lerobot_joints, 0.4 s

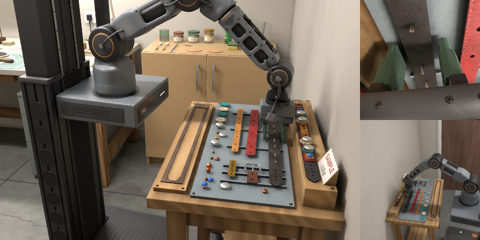R joints 2 53 82 0 45 -99, 594 -21 20, 0 0 -100, -99 -12 0, 44. Torso joints 526. Base. Camera 654 -1089 528, -29 87 -41, 95 32 -1
{"j1.pos": 2.3, "j2.pos": 53.2, "j3.pos": 81.7, "j4.pos": 0.1, "j5.pos": 45.4, "j6.pos": -99.4, "grip.pos": 47, "t1.pos": 525.6, "forward.pos": 0.0, "left.pos": 0.0, "turn_left.pos": 0.0}

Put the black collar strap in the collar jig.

{"j1.pos": 2.3, "j2.pos": 53.2, "j3.pos": 81.7, "j4.pos": 0.1, "j5.pos": 45.4, "j6.pos": -99.2, "grip.pos": 22, "t1.pos": 525.6, "forward.pos": 0.1, "left.pos": 0.0, "turn_left.pos": 0.0}
